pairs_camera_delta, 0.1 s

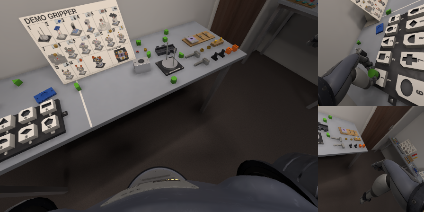R 410 -132 323, 0 54 84, 36 -78 51, 96, tips 15 -12 123, 21 106 124, 4 106 125, -13 107 122, -28 104 102. L -777 115 451, 0 55 84, -25 81 -53, 22, tips 15 -29 124, 24 -65 125, 6 -67 125, -10 -42 56, -22 -42 51. Base. Camera 506, 0 -55 -84

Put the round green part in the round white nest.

R: position x=+0 y=+0 z=+0 rotation rx=+0.0 ry=-0.1 rz=+0.0 thumb thumb_x=+0 thumb_y=+0 thumb_z=+0 | L: position x=+0 y=+0 z=+0 grip=-15 thumb thumb_x=+2 thumb_y=-18 thumb_z=-6 index index_x=-2 index_y=+9 index_z=-3 middle middle_x=+0 middle_y=+10 middle_z=-4 ring ring_x=+0 ring_y=-1 ring_z=+0 little little_x=+0 little_y=+0 little_z=+0 | base forward=+0 left=+0 turn_left=+0.0
